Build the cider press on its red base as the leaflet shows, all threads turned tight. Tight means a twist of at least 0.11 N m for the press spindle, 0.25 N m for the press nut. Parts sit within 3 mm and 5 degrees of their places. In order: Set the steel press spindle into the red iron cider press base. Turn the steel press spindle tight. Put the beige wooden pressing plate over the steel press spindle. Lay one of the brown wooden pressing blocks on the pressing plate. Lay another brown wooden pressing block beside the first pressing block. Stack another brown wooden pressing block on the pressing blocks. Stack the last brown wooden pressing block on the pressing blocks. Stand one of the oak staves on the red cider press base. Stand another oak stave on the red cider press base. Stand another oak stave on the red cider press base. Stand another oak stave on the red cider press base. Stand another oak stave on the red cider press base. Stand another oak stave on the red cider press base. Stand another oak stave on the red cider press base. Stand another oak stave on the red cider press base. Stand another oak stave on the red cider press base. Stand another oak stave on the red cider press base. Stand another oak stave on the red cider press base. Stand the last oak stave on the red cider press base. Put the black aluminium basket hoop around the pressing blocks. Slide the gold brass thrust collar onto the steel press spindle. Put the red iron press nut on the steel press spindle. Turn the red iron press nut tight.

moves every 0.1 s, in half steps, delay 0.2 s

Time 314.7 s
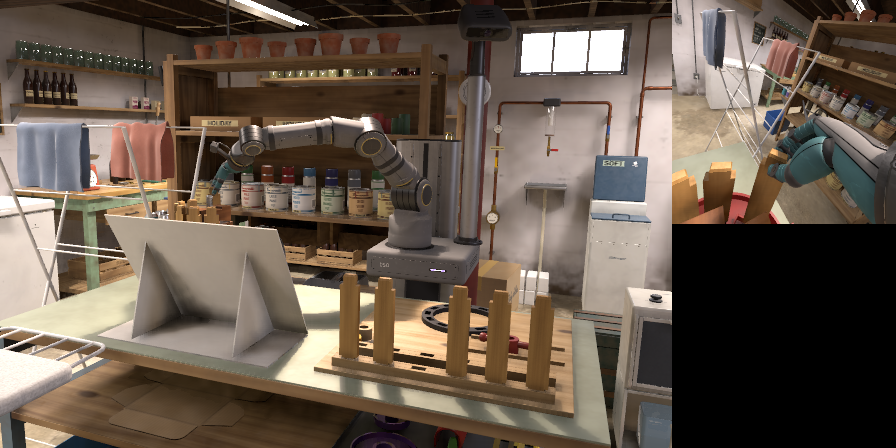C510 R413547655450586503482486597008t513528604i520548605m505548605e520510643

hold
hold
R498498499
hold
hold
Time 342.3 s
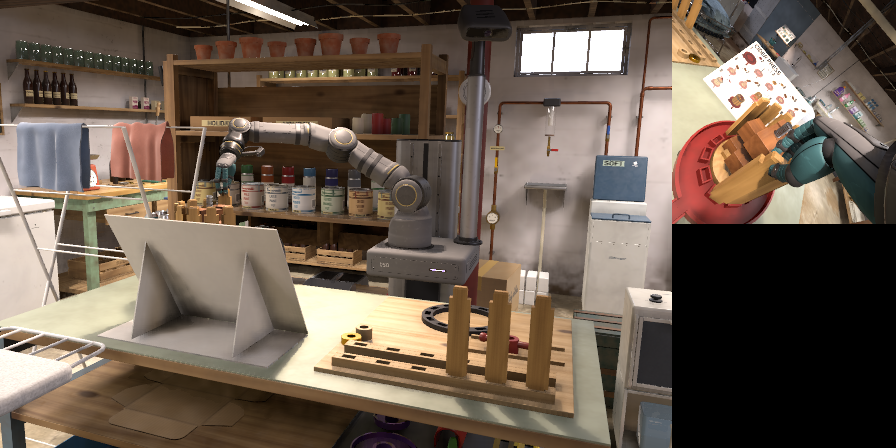C510 R422546655496598482476482405007t511528604i521547605m505549605e505515696

hold
R500500489503506499500
R498500482503514499500
R497500478503516499500
R499500480503514499500t503514495i498493497
R498502487
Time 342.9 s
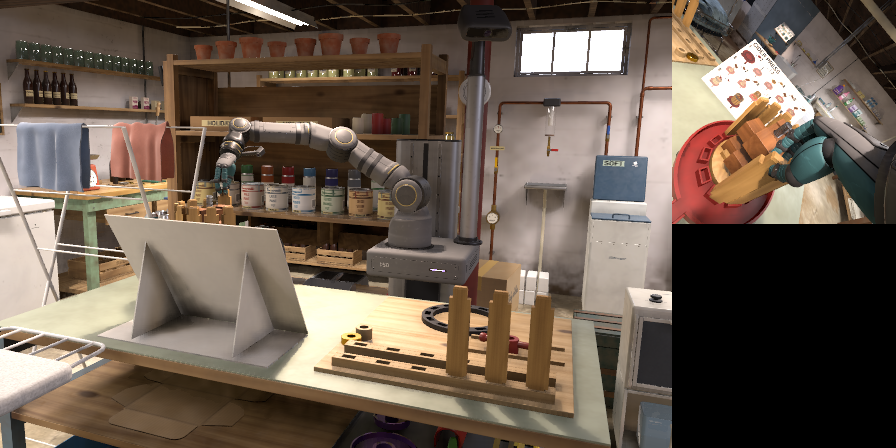C510 R422547653495599483471483406007t511528605i521547605m505549605e506513696

R501504492
R499506496500502500500
R501508498
R501512498
R501514498
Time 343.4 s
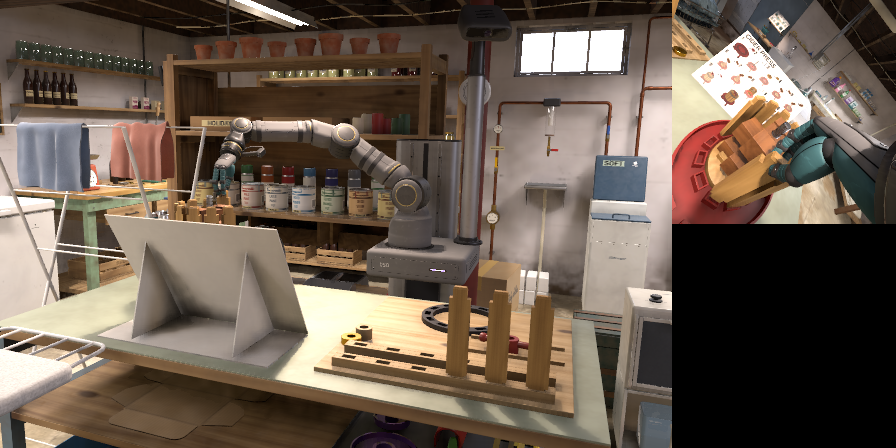C510 R422548651495599484468483407007t512529604i520548605m505549605e507512696

hold
R501506498
hold
hold
hold
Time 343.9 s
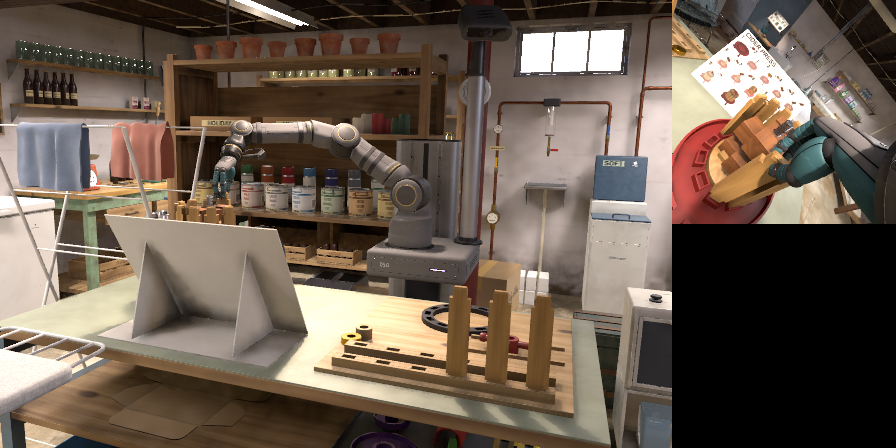C510 R422549651495599484467483407007t512529604i520548605m505549605e507512696

R501500498
R499496497
R499490497
R499486497501500503500
R499486497
R501488498
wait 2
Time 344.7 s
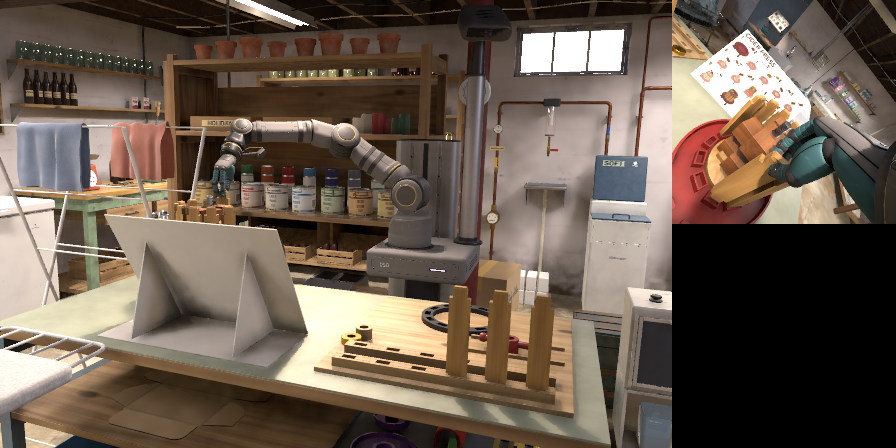C510 R422547651494599484468483407007t512529604i520548605m505549605e507512696

Rt504514495m500494497
hold
hold
hold
hold
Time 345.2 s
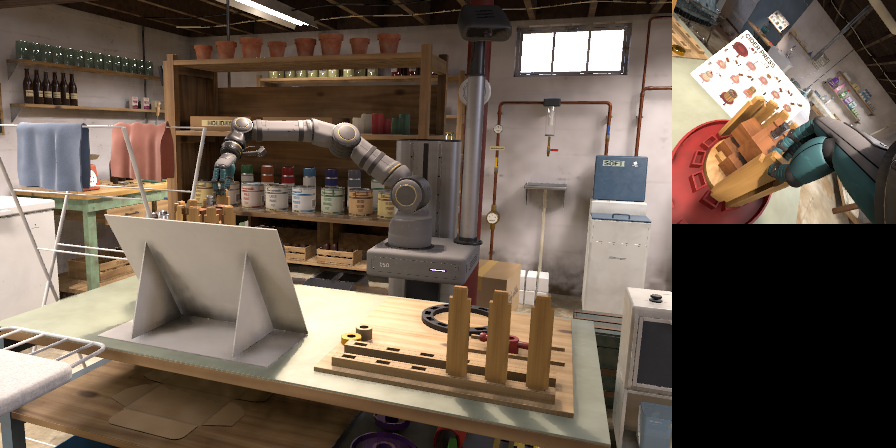C510 R422547651494599484468483407007t513528604i520548605m505549604e507511696

R501500496
hold
R501500496
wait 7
R498500499503492499500
R496502499504488495500
R496504499504488495500
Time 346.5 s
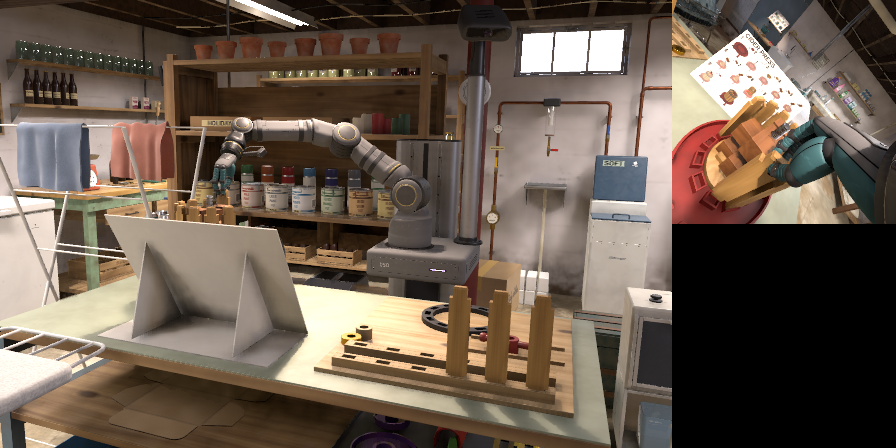C510 R422547651494599484468483407007t513528604i520548605m505549604e507512695

R498506499503492497500t502514495m500495498
R500508500
R501508498
R501512498
R501514498
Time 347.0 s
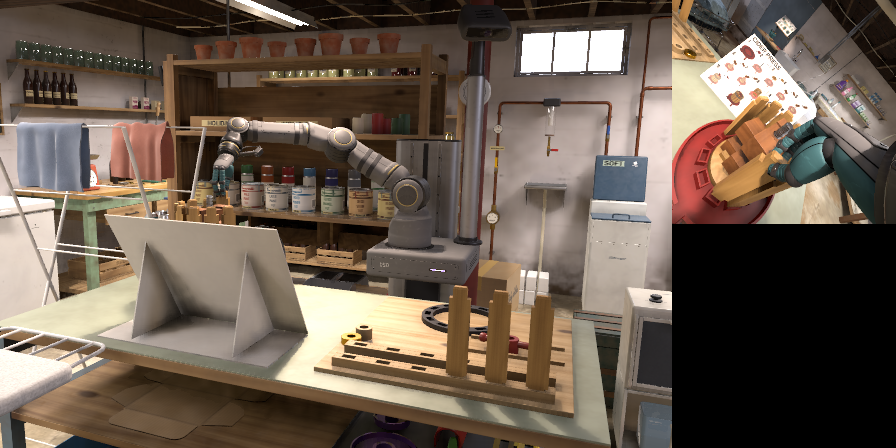C510 R421548651497599486473486405007t513528604i520548605m505549605e504515693

hold
R501506498
hold
hold
hold
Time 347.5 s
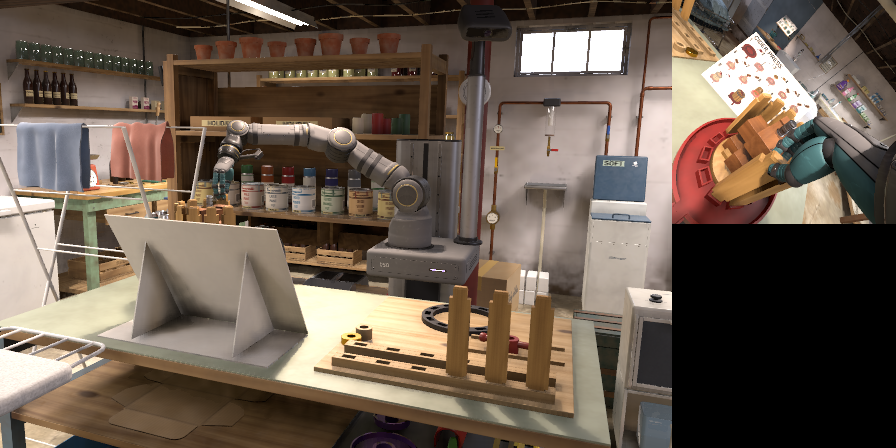C510 R421550651497599486473486405007t513528604i520548605m505549605e504515694

R501508498
R501516498t501511497i498494498m500496499
R501520498t500504499i499498499m500499499
R500518500t500499500i500501500m500501500
Rt500499500i501501500
R500506500t501498500i500502500m500502500
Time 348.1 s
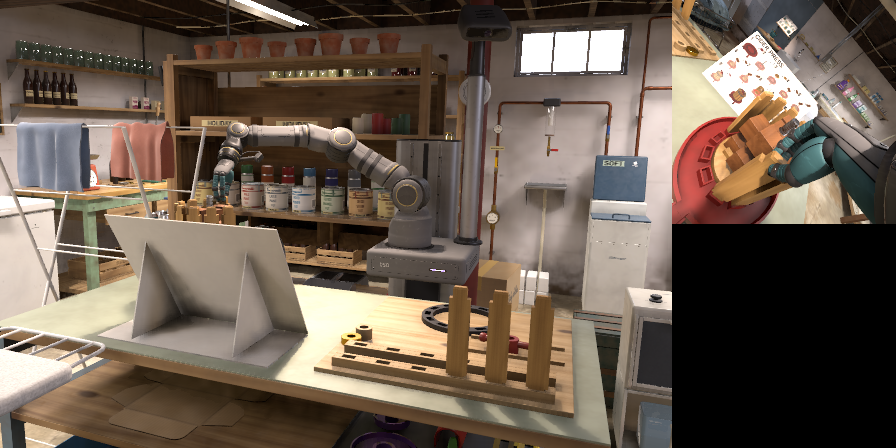C510 R421552651497599486473486405009t512528605i520548605m505549605e504515695

Rt501498500i500502500m500503500
R501502498t500496500i500504500m500504500
Rt500498500i500505500
hold
hold
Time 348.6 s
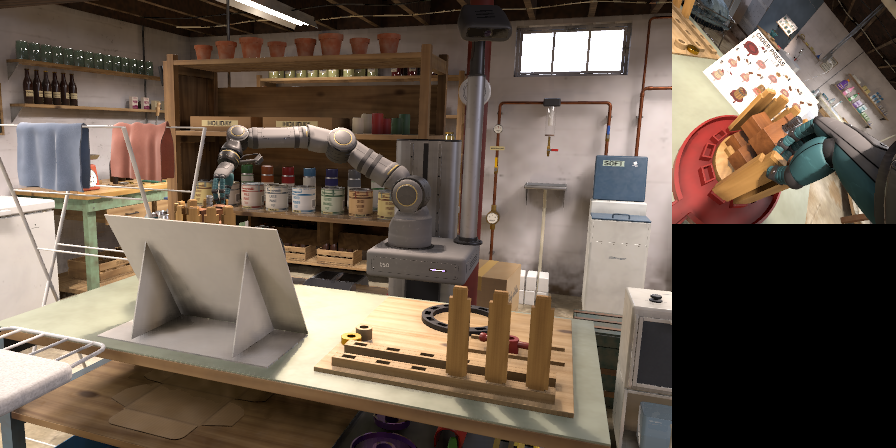C510 R421553651497599486473486405016t513524605i520552605m505553605e504515695

hold
R501478498m500501500
R503458497t500498500i500502500m500503500
R511450487
R524454470
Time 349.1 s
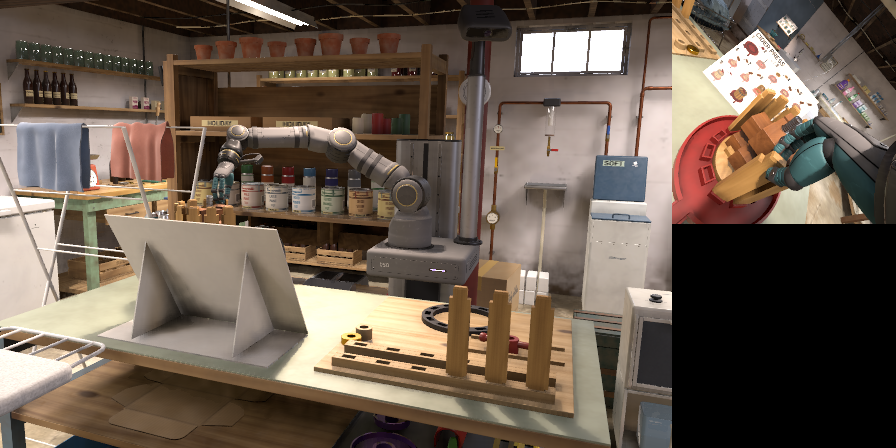C510 R421551651497599486473486405020t513523605i520556605m505556605e504515694

R547466440499500497500
R570480413497500497500
R590492386494502494500e559434502
R605504370491504490500
R611512359490504488500
